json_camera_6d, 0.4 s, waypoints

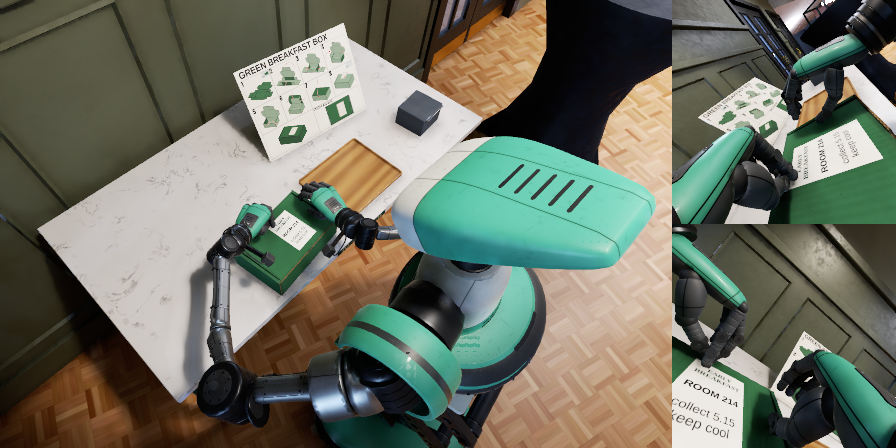R -82 -56 1188, -49 -2 87, -49 -82 -30, 29, tips 15 25 124, 20 69 126, 4 70 125, -13 70 122, -28 72 109. L -183 1 1165, 13 16 98, -36 93 -10, 0, tips 12 -48 120, 23 -47 125, 4 -55 126, -13 -51 122, -27 -53 110. Base. Camera 1864, 3 -53 -85
{"right": {"position": [-0.082, -0.056, 1.188], "rotation": [-0.722, 0.568, -0.396, -0.485, -0.823, -0.295], "gripper": 0.029, "thumb": [0.015, 0.025, 0.124], "index": [0.020, 0.069, 0.126], "middle": [0.004, 0.070, 0.125], "ring": [-0.013, 0.070, 0.122], "little": [-0.028, 0.072, 0.109]}, "left": {"position": [-0.183, 0.001, 1.165], "rotation": [0.926, 0.335, -0.176, -0.356, 0.929, -0.103], "gripper": 0.000, "thumb": [0.012, -0.048, 0.120], "index": [0.023, -0.047, 0.125], "middle": [0.004, -0.055, 0.126], "ring": [-0.013, -0.051, 0.122], "little": [-0.027, -0.053, 0.110]}, "base": [0.000, 0.000, 0.000]}

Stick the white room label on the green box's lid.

{"right": {"position": [-0.065, -0.124, 1.163], "rotation": [-0.704, 0.584, -0.404, -0.448, -0.807, -0.385], "gripper": 0.062, "thumb": [0.015, 0.007, 0.125], "index": [0.021, 0.079, 0.126], "middle": [0.004, 0.079, 0.125], "ring": [-0.013, 0.080, 0.122], "little": [-0.028, 0.081, 0.109]}, "left": {"position": [-0.212, 0.011, 1.093], "rotation": [0.935, 0.313, -0.165, -0.335, 0.935, -0.121], "gripper": 0.030, "thumb": [0.012, -0.023, 0.122], "index": [0.024, -0.069, 0.128], "middle": [0.004, -0.069, 0.126], "ring": [-0.013, -0.070, 0.122], "little": [-0.028, -0.068, 0.110]}, "base": [0.000, 0.000, 0.000]}
